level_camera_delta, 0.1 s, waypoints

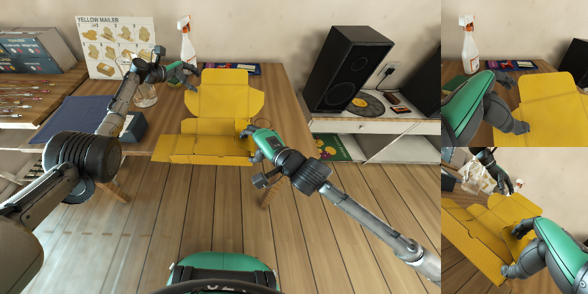R 86 416 320, -28 86 42, -25 -49 83, 64, tips 15 7 125, 24 86 125, 6 85 125, -10 41 65, -21 40 58. L -103 360 620, 75 66 7, -5 16 -99, 80, tips 15 1 124, 24 -95 126, 6 -94 125, -10 -40 66, -21 -39 59. Base. Head 3 43. Camera 1260, -1 79 61, 100 1 0

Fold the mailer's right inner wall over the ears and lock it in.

R499502499500500500503t500499500i500502500m500503500r500500500l501500499 L540510500503505505499i500500500m500501500r500500499l500500499 B500500500
